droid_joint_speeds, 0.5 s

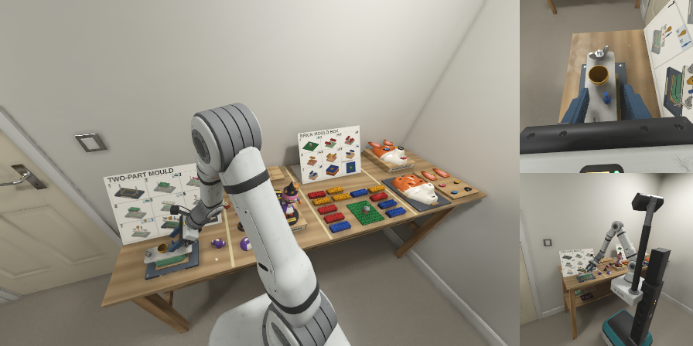R joints -19 28 130 91 44 30, 445 297 101, 4 75 -66, 100 -5 0, 50. Torso joints 492. Base. Camera 3 118 715, 72 -29 -63, -37 -93 0

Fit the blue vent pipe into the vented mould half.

[0.02, -0.11, 0.01, -0.12, 0.01, 0.15, 0.54, 0.000, 0.000, 0.000, 0.000]
